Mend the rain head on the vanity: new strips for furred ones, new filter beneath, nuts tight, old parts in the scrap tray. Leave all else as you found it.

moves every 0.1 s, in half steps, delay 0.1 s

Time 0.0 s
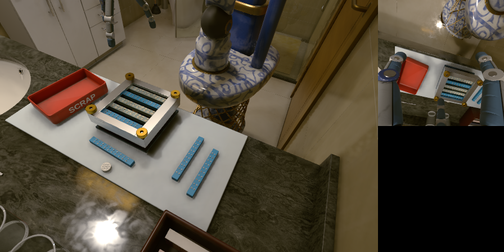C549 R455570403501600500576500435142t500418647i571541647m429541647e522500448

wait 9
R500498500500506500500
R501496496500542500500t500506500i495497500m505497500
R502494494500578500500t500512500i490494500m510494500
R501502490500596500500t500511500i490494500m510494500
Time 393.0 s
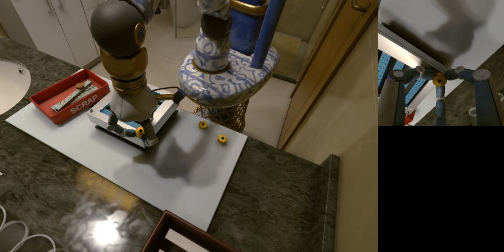C549 R473600332499600500453500412021t500479632i516507632m485507632e501516405

R498500499501614498500
R500500500501614498500
R500500500500614500500
R500500500500614500500
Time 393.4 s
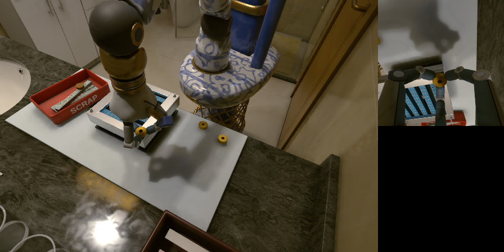C549 R473600332500600500403500475021t500479632i515508632m484508633e505516404

R500502500498614499500
R500502500498612499500
R502500501500612500500
R502500501500614500500
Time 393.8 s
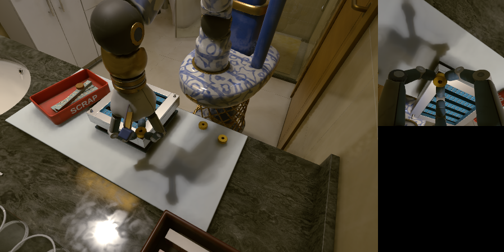C549 R473600333500600500416500555021t500480632i515508632m484508633e509516403

R502500501500614500500
R502502501500606500500
R502502499500568500500m505496497
hold
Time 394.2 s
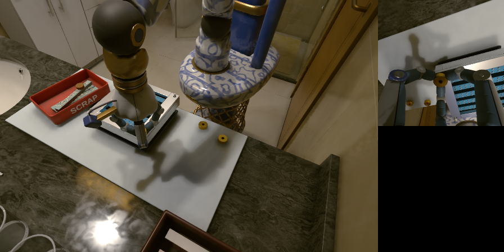C549 R473600333500600500482500598021t500480632i516509632m484509632e513516401

R500500500
hold
Rt500502499i496498498m504497498
R500500500500496500500t500501499i498499499m501499499
R500500500500484500500t500499500i501500500m500501500
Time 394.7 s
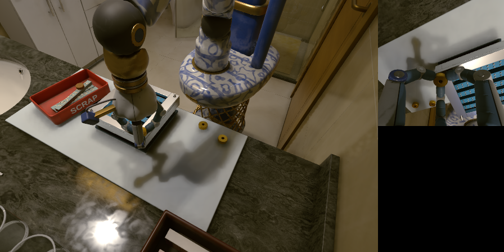C549 R473600333500600500483500599021t500480632i516509633m484508632e513516401

R501500498500444500500t500499500i501501500m499501500
R501500498502406501500t500498500i502501500m498501500
R500500500502386501500t500497500i502501500m498501500
R500500500500382500500t500494500i506502500m494504500
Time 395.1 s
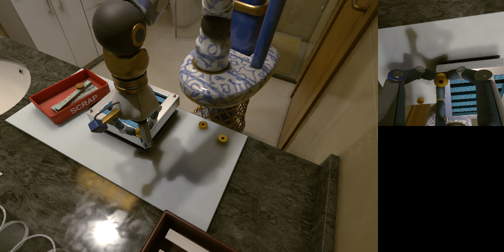C549 R474600333500600500439499579026t500478632i518510633m482509633e511516402

R500498500500382500500i506503500m494504500
R500498500500382500500
R498498499500382500500m498502500
R498498499500382500500
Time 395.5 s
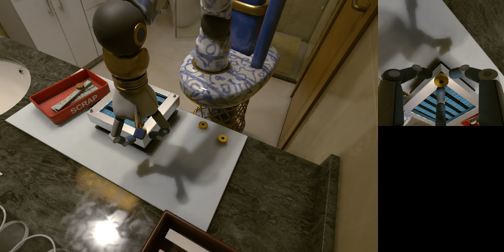C549 R474600333500600500400500505038t500473632i524513633m476513633e507515404

R500498500500382500500t500500501
R500500500502380501500
R500500500501382502500
R500500500500382500500
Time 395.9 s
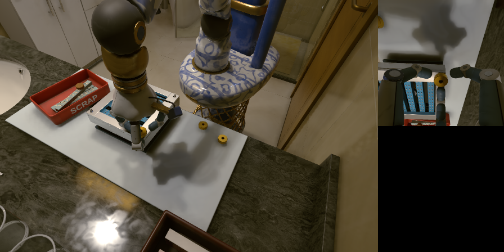C549 R474599333500600500425500434039t500473633i524513633m476514633e504515405

R500498500500382500500
R498498499500382500500
R501498498502380501500
R500500500502382501500
